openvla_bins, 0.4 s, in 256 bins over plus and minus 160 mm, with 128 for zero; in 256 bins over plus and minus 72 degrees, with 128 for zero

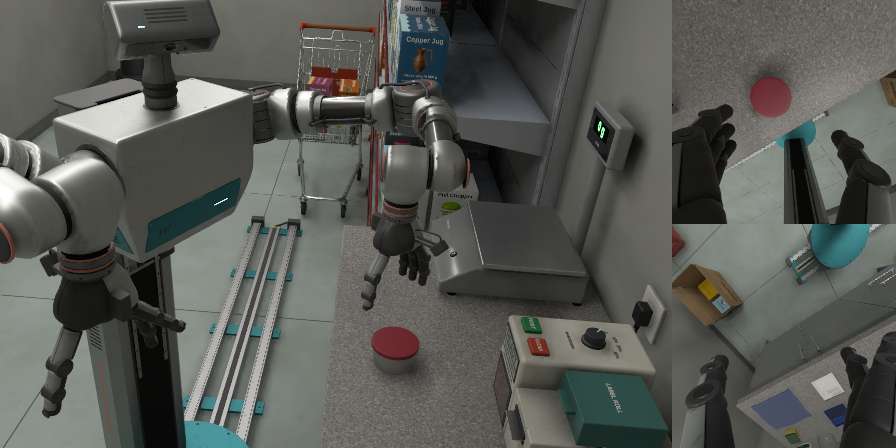R -285 177 790, -5 87 49, 55 -38 74, 126, tips 0 -76 145, 23 103 129, 0 74 147, -23 103 129. L 101 114 1165, -5 87 48, -67 33 -66, 113, tips 0 66 145, 23 -65 147, 0 -65 147, -23 -65 147. Base. Camera 855, 5 -87 -49

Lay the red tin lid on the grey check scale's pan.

128 128 128 128 128 128 255 128 128 128 128 128 128 128 128 128 128 128 128 136 155 166 127 135 132 165 128 108 130 128 140 130 128 140 130 128 140 130 128 128 128
